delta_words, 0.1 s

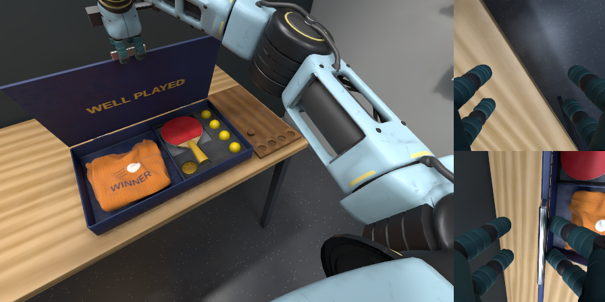R -236 236 528, -28 85 45, 45 53 -72, 32, tips 18 -24 131, 19 24 131, -19 24 131, -19 -24 131. L -423 413 64, 1 100 0, 3 0 -100, 69, tips 19 43 131, 19 -42 131, -19 -43 131, -19 43 131. Base. Head -32 49. Camera 1403, 0 75 66, 100 0 0

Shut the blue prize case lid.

R right 3 down 3 near 5 close 1t500500500i500500500m500500500r500500500 L open 1t500500500i500500500m500500500r500500500 B500500500 E501500
